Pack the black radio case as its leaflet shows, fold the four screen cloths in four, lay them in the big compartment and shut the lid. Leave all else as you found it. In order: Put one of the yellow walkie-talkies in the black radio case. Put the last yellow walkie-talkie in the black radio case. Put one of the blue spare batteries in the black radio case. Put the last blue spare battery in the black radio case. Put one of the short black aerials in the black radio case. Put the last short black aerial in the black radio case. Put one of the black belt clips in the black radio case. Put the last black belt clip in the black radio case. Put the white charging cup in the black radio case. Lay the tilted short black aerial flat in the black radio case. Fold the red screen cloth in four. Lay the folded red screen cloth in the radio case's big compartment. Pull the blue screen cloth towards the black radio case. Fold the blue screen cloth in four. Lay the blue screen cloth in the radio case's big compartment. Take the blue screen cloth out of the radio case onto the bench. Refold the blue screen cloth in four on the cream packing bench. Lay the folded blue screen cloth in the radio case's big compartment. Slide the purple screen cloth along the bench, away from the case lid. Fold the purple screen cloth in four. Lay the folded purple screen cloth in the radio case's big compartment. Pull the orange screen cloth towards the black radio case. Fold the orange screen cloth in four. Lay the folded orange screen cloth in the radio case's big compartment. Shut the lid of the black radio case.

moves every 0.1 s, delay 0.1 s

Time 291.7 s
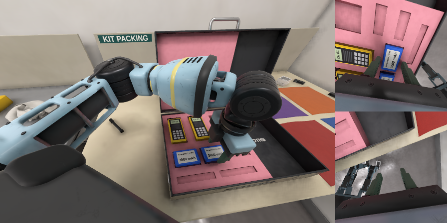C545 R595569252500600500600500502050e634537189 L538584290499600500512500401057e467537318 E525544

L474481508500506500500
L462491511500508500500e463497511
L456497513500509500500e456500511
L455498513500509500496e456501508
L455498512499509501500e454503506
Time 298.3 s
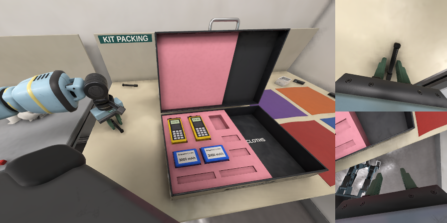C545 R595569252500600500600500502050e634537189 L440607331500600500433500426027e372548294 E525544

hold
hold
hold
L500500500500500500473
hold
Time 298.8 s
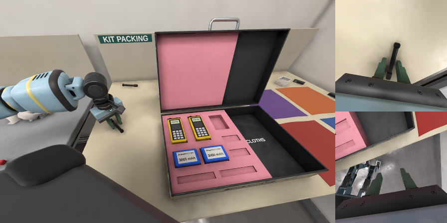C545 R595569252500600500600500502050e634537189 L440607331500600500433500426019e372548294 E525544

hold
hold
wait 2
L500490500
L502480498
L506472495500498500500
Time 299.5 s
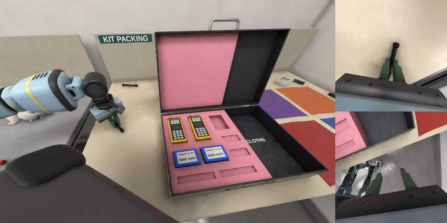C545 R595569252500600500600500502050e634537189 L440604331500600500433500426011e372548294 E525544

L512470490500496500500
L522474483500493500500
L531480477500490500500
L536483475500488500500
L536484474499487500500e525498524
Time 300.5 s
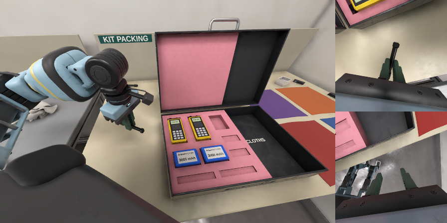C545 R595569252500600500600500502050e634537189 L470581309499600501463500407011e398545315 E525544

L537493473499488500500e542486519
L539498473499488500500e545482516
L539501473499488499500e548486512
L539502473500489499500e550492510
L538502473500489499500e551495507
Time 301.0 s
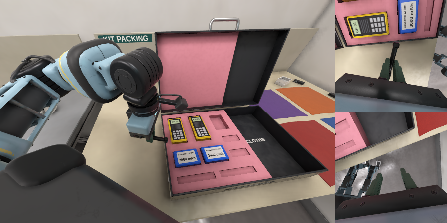C545 R595569252500600500600500502050e634537189 L491579294499600500485500401011e424538323 E525544

L538502472500489499500e552494503
L539502472499489499500
L539503473499489500500
L537504474500489500500
L531509479500491499500
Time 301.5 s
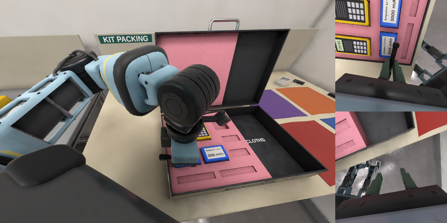C545 R595569252500600500600500502050e634537189 L512581279499600500506500400011e452536322 E525544

L524514485500494499500
L514517491
L508516496
L503510499
hold
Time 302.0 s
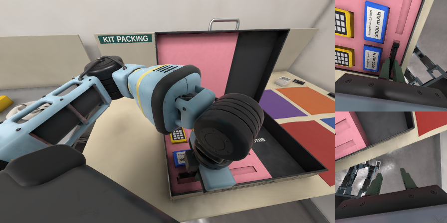C545 R595569252500600500600500502050e634537189 L521588273499600500513500401011e461539321 E525544

L500500500
hold
hold
L500501500
L500502500500499500500
L500502499
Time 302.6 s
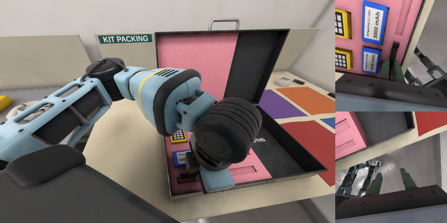C545 R595569252500600500600500502050e634537189 L521589273500600500513500401011e461540321 E525544

L499503499
L499504499
L499504499
L500504499
L500504500
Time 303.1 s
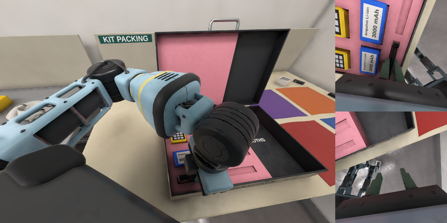C545 R595569252500600500600500502050e634537189 L521591272500600500514500401011e461541321 E525544

L500504500
L500504500
L500503500
L500503500
hold
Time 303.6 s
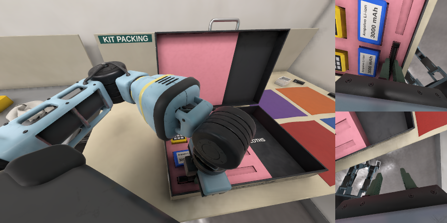C545 R595569252500600500600500502050e634537189 L521593273500600500514500401011e461542321 E525544

L500500500
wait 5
L500500500500500500510
L500500500500500500508
hold
hold
hold
hold
L500491500
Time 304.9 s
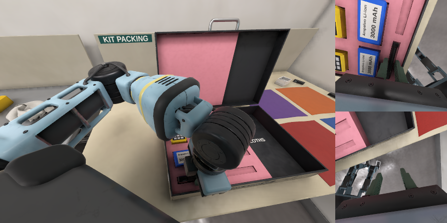C545 R595569252500600500600500502050e634537189 L521593273500600500514500401019e461542321 E525544

L498481501
L492477503500497499500
L484477507500493500503
L473482511500489500500
L465488514499486500500
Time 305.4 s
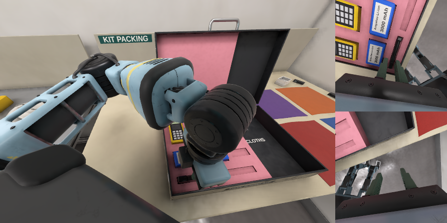C545 R595569252500600500600500502050e634537189 L514582275500600500523500403022e453536322 E525544

L461491516499485500500
L461491516500484500500
L464491514500485500500
L468493512500487501500e460493498
L475495510500490501503
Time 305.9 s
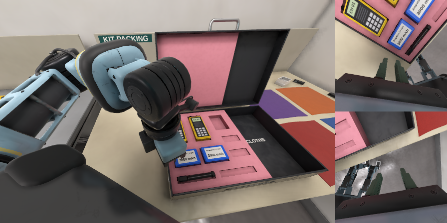C545 R595569252500600500600500502050e634537189 L494577283501600500549499413022e429534323 E525544

L482496507500493500500
L491497504
L497499501500499501500
hold
hold
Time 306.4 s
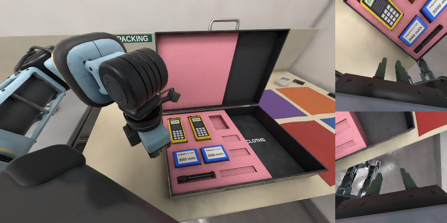C545 R595569252500600500600500502050e634537189 L489576285500600500555500416025e423534323 E525544

hold
hold
B504498495
B514492481
B527484464
B535478452
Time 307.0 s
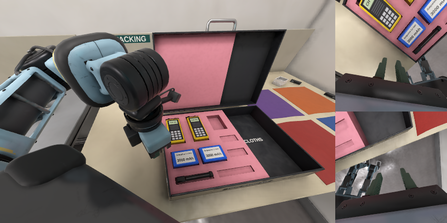C545 R595569252501600500600499501050e637537188 L490576285501600500554500416025e428534326 E525544

B536478452
B528483463
B514491481
hold
hold
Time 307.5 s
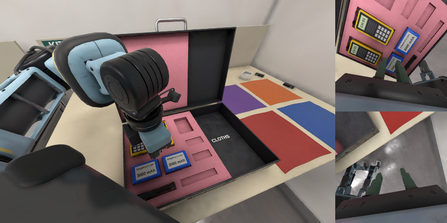C545 R595569252500600500600500502050e633537189 L489576285500600500555500416025e422533322 E525545

hold
hold
hold
hold
hold
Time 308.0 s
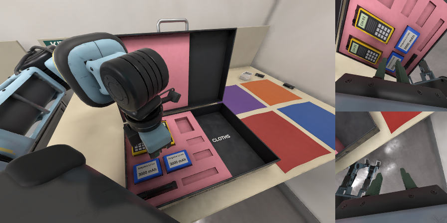C545 R595569252500600500600500502050e634537189 L489576285500600500555500416025e423534323 E525544

L491498504500497500500
L482495509500493500500
L473493514500489500500
L467492518500487500500
L462490520500486500500
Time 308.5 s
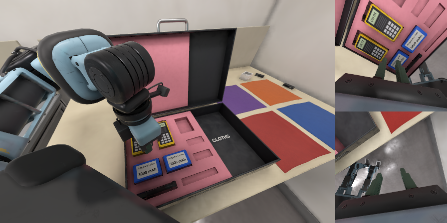C545 R595569252500600500600500502050e634537189 L481574290500600500564500424025e408534319 E525544

L460490520500485500500
L460492517500484500500
L459494514500484501500
L459496510500483501500
L460498508500483501500
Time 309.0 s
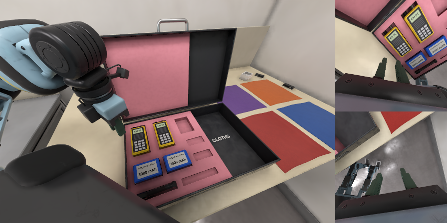C545 R595569252500600500600500502050e634537189 L459569299500600500584499445025e383536304 E525544

L460498507501484500500
L460499507500484500500
L460499508500483501500
L462499510500483501500
L467501513501484500500
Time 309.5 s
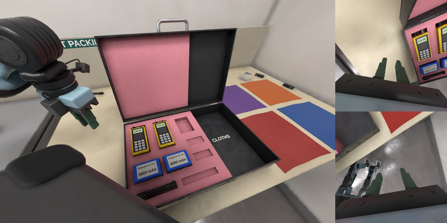C545 R595569252500600500600500502050e634537189 L437568303500600500597500474025e365539284 E525544

L471503517501484500500
L473503518501483500500
L474503519502483501500
L475503519502483501500e493505487
L475504519501484500500
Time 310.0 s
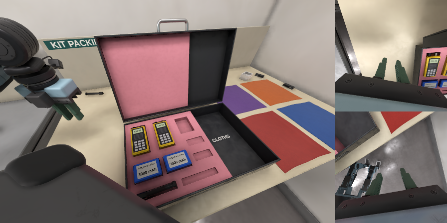C545 R595569252500600500600500502050e634538189 L422570312500600502600500505025e359541273 E525544

L474503520502484500500
L474503519502483500500
L474504519502483500500
L475504520501484500500
L480505523502484499500
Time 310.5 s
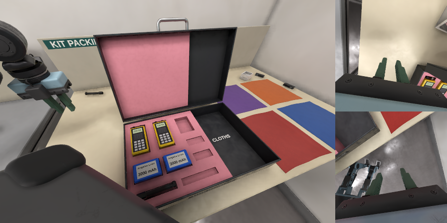C545 R595569252500600500600500502050e634537189 L408571323499600504593499536025e357541267 E525544

L485507527503484499500
L489508529503484499500
L491508531503484498500
L491508531503484498500
L491508531503484498500
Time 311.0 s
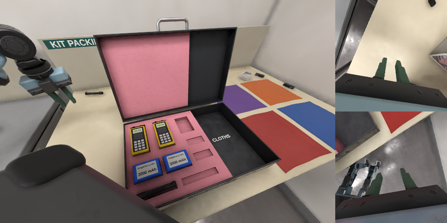C545 R595569252500600500600500502050e634537189 L400575338500600508578495562025e359541272 E525544

L491508531503484497500
L491509531503484497500
L490509532503484498500
L491508531503484498500
L491508531503484498500
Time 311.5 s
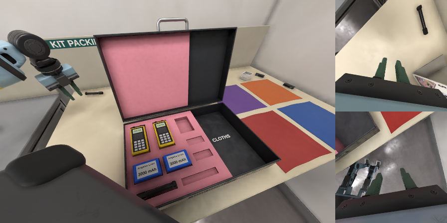C545 R595569252500600500600500502050e634537189 L395580355501599513555488583025e363542280 E525544

L491508531503484498500
L491508531503483498500e510500516
L491508531503483498500e510499516
L490508532503484498500e511499518
L490509532503484498500e512500519
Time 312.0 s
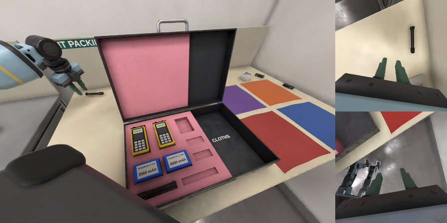C545 R595570252500600500600500502050e634538189 L390586372500598518527483595025e369543290 E525544

L491509531504484498500
L491509530504484498500
L491514528503486498500
L492519525502489498500
L494518520502492498500
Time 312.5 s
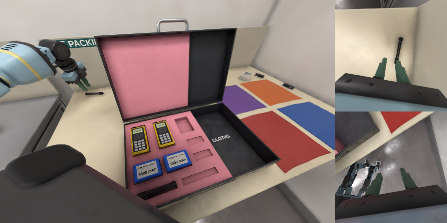C545 R595569252500600500600500502050e634537189 L385592388498597523498477597025e377544300 E525544

L496514514502494499500
L498507507
hold
L500500500500500500500
hold
hold
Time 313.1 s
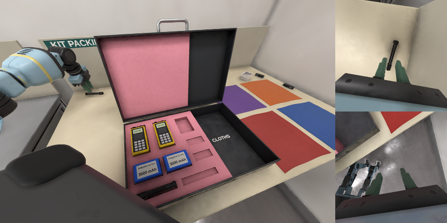C545 R595569252500600500600500502050e634537189 L383597393498597524491476597025e380545302 E525544

L500503501499500500497
L500505502
L500508504498500500500
L500511505497500500497
L500512504497500499500
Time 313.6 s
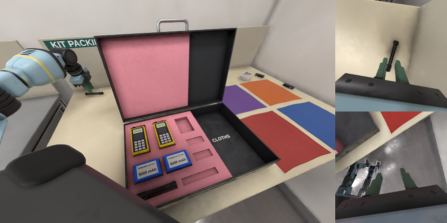C545 R595569252500600500600500502050e634537189 L383599394498598522491478597019e384546306 E525544

L500512503
L500509502499499500500
L500506501
L500503501
hold
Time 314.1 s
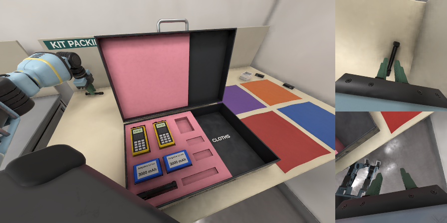C545 R595569252500600500600500502050e634537189 L383604395498598519490481598019e387548308 E525544

hold
hold
hold
hold
L499500500
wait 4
L500502500
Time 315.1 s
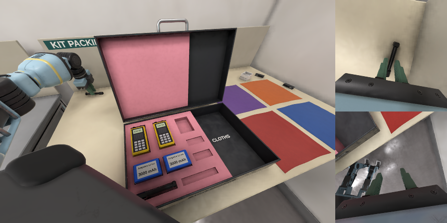C545 R595569252500600500600500502050e634537189 L383604395498598519490481598019e387548308 E525544

L500503500
L500503500
L500503500
L500503500
L500503500
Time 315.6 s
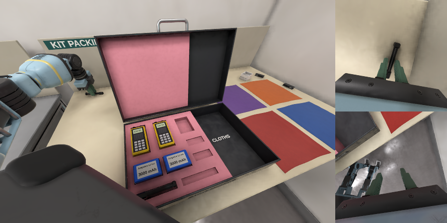C545 R595569252500600500600500502050e634537189 L383606395498598519490481598019e387548308 E525544

L500503500
L500503500
L500500500
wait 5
L500500499500500500481
hold
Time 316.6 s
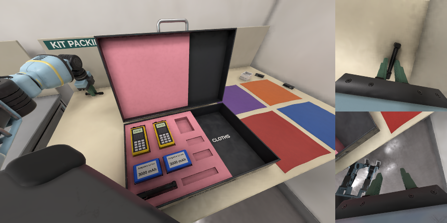C545 R595569252500600500600500502050e634537189 L383607395498598519490481598019e387548308 E525544

hold
hold
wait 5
L501500501
hold
hold
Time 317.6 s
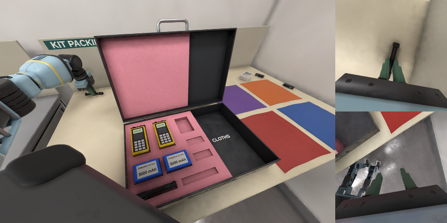C545 R595569252500600500600500502050e634537189 L383607395498598519490481598011e387548308 E525544

hold
L500491497
L501481494500501500500
L502472489500502500500
L504470484499505501500
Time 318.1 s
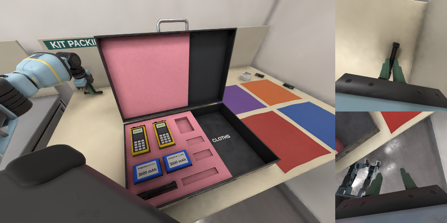C545 R595569252500600500600500502050e634537189 L384601394498598519491481598011e383546305 E525544

L505474478498510502500
L506481472496513502500
L506484469495515502500
L507485468495517502500
L507485468496517502500
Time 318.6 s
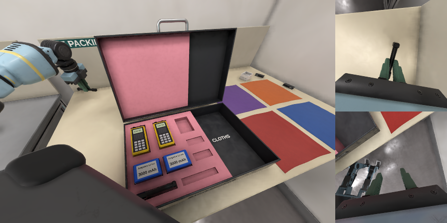C545 R595569252500600500600500502050e634537189 L386589380498599515513486598011e373543295 E525544

L507485468496516502500
L506486470496516502500
L507489472496517502500
L508492475496517502500
L509495478497517501500
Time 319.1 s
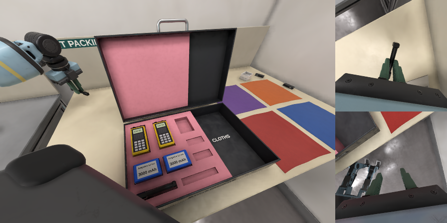C545 R595569252500600500600500502050e634537189 L390582364498600509543493590011e367542286 E525544

L509496480498517500500
L508497480498517500500
L509497480498517500500
L509496480498517500500
L509496480498517500500
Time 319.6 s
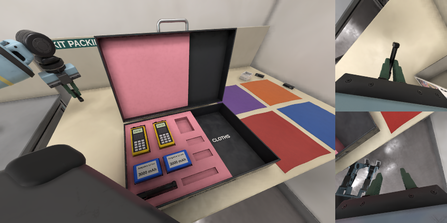C545 R595569252500600500600500502050e634537189 L395580353499600506569496572011e363542280 E525544

L508497479498516501500
L508497480498516501500
L508496480498517500500
L509496480498517500500
L509496480498516500500
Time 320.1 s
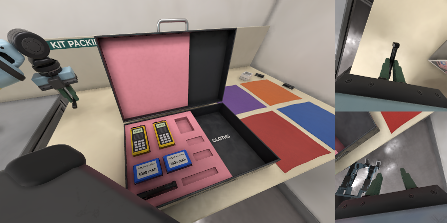C545 R595569252500600500600500502050e634537189 L400578342500600503588499547011e360541275 E525544

L508496482498515500500
L507497484499514500500e497503496
L505498487499511500500
L504498491499508500500
L502499495
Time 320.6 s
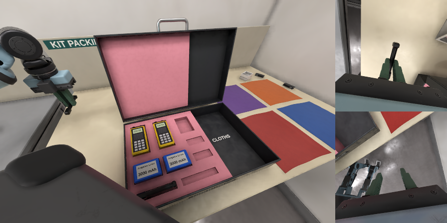C545 R595569252500600500600500502050e634537189 L403576333500600501597500523011e359541272 E525545

hold
hold
hold
B500499501
B500496505
B500492511
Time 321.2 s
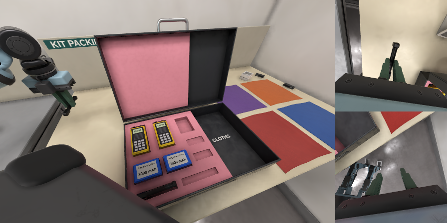C545 R595569252500600500600500502050e635537189 L404576332500600500598500521011e359541272 E525544

B499488517
B499484523
B499480528
B499477533
B499473537
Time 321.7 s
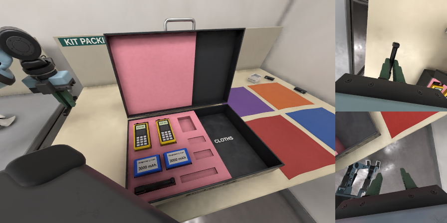C545 R595569252500600500600500502050e634537189 L404576332500600500598500521011e359541272 E525544

B499470541
B499468545
B500466548
B500464550
B499463552
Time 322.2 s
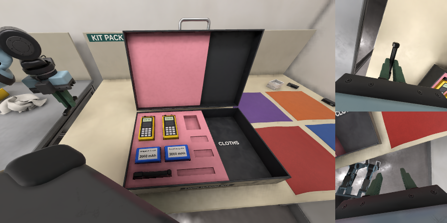C545 R595569252500600500600500502050e634537189 L404576332500600500598500521011e359541272 E525544

B499463553
B499462554
B500462553
B500462553
B499464551
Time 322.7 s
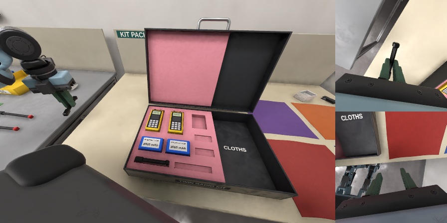C545 R595569252500600500600500502050e634537189 L404576332500600500598500521011e359541272 E525544

B499465549
B499467546
B499469543
B499472540
B500475535
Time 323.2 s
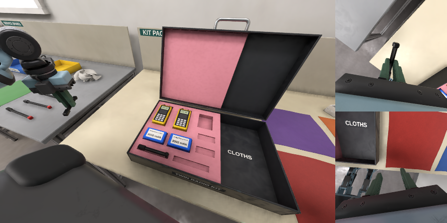C545 R595569252500600500600500502050e634537189 L403575332500600500598500521011e359541272 E525544

B500479530
B499483525
B499486520
B499490514
B500494508
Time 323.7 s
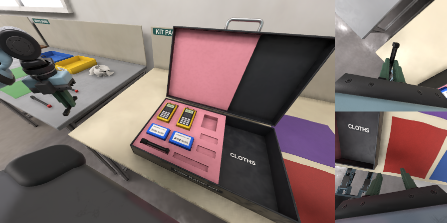C545 R595569252500600500600500502050e634537189 L403575332500600500598500521011e359541272 E525544

hold
hold
hold
hold
hold
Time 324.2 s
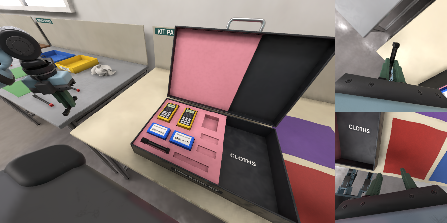C545 R595569252500600500600500502050e634537189 L404576332500600500598500521011e359541272 E525544

hold
hold
L506500498500503500500
L514500495500507500500
L522500493500511500500
L527501492500514500500
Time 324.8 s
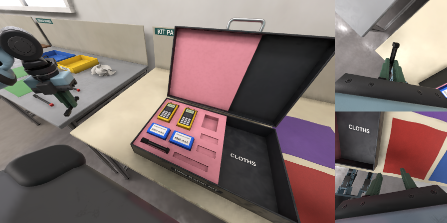C545 R595569252500600500600500502050e634537189 L407576331500600500599500515011e360541274 E525544

L529501491500516500500
L531500490500516500500
L531500490500516500500
L532500490499517500500
L532501490499517500500
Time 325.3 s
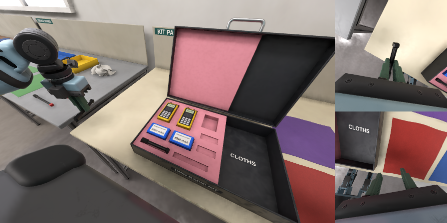C545 R595569252500600500600500502050e634537189 L424576326500600501599500485011e364541283 E525544

L531501490500516500500
L531500490500516499500
L532500490500517499500
L532501490500517500500
L531501490500516500500e519497523
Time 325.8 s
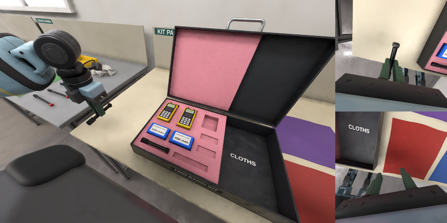C545 R595569252500600500600500502050e634537189 L441576320500600500589500455011e372541294 E525544

L531500490500516500500e520495522
L531500490500517500500
L531501490500517500500
L531501490500516500500
L530501489500516500500
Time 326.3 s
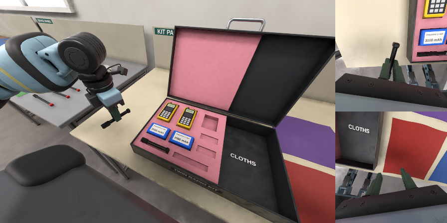C545 R595569252500600500600500502050e634537189 L458576315500600500571500429011e385540306 E525544

L529501488500516500500
L528501487500516500500
L527502486500517499500
L526502486499517499500e525497513
L526502487500516500500
